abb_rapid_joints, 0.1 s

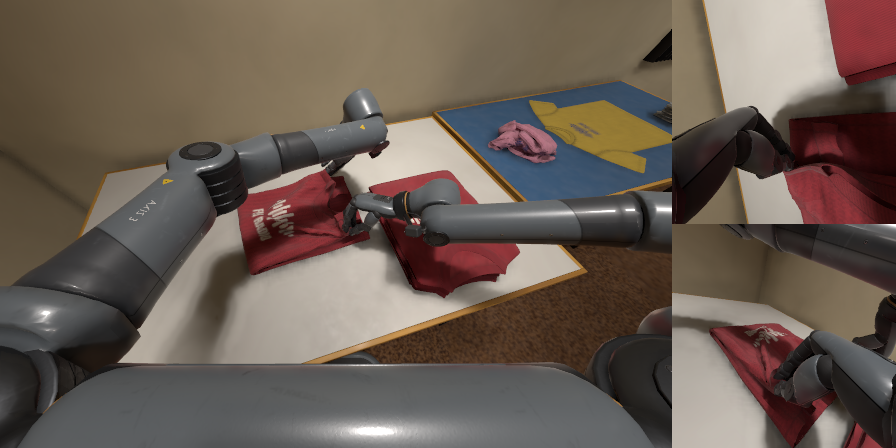R joints 66 78 -93 132 72 -6 25, 443 -36 57, -14 46 -88, 62 74 28, 0, tips 15 37 124, 24 52 125, 6 51 126, -13 47 121. L joints 80 14 -77 58 58 -88 20, 656 16 62, -20 64 -74, -78 36 52, 0, tips 15 -40 124, 23 -46 124, 6 -53 125, -13 -48 121. Torso joints 610. Base. Head 0 55. Camera 123 0 534, 57 0 -82, 0 -100 0
T_ROB_R: MoveAbsJ [66.5,78.4,-93.0,132.4,72.2,-6.3,25.3], vmax, fine, tool0;
T_ROB_R: g_MoveTo 0.0;
T_ROB_R: Set_thumb [15.2,37.4,123.7];
T_ROB_R: Set_index [23.9,51.6,124.8];
T_ROB_R: Set_middle [5.6,50.7,125.9];
T_ROB_R: Set_ring [-12.6,47.2,121.1];
T_ROB_L: MoveAbsJ [80.0,14.3,-76.7,58.5,58.2,-87.8,19.7], vmax, fine, tool0;
T_ROB_L: g_MoveTo 0.0;
T_ROB_L: Set_thumb [15.3,-39.9,124.3];
T_ROB_L: Set_index [23.4,-46.3,123.5];
T_ROB_L: Set_middle [5.6,-52.9,125.0];
T_ROB_L: Set_ring [-12.6,-47.7,121.1];
Set_torso [610.4];
Set_base [0.0,0.0,0.0];
Set_head [0.0,55.0];

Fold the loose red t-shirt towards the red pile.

T_ROB_R: MoveAbsJ [69.5,78.3,-96.6,131.6,76.7,-4.7,21.2], vmax, fine, tool0;
T_ROB_R: Set_thumb [21.4,72.1,106.8];
T_ROB_R: Set_index [21.9,32.5,115.6];
T_ROB_R: Set_middle [5.6,38.4,119.1];
T_ROB_R: Set_ring [-13.0,47.1,121.1];
T_ROB_L: MoveAbsJ [80.0,12.3,-77.2,55.9,57.9,-86.7,19.4], vmax, fine, tool0;
T_ROB_L: g_MoveTo 0.4;
T_ROB_L: Set_thumb [21.9,-76.0,105.6];
T_ROB_L: Set_index [22.5,-28.8,114.6];
T_ROB_L: Set_middle [5.6,-39.9,118.6];
T_ROB_L: Set_ring [-13.1,-48.1,121.1];
